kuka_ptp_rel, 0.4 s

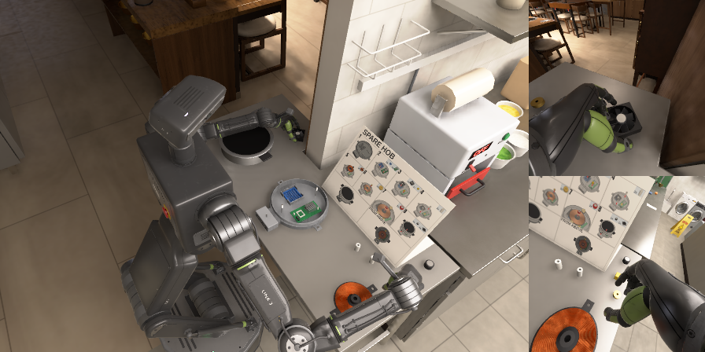R joints 2 62 17 89 82 -73 -10, 443 -489 119, -2 26 -97, 99 10 1, 29, tips 15 16 124, 15 77 125, 6 44 74, -10 40 66, -21 39 59. L joints 28 32 -25 87 14 -57 83, 626 278 20, 41 -40 -82, -70 -72 1, 49, tips 15 -3 125, 15 -90 125, 6 -44 74, -10 -40 66, -21 -39 60. Torso joints 460. Base. Camera -174 -710 1205, 35 54 -76, 85 -52 2

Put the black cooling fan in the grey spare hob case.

L: PTP_REL {A1 0.03, A2 -0.09, A3 -0.04, A4 -0.22, A5 -0.06, A6 0.16, A7 -0.02}
L: GRIP(41.7)
L: SET_thumb({thumb_x 0.0, thumb_y -4.2, thumb_z 0.0})
L: SET_index({index_x -0.1, index_y 5.9, index_z 0.1})
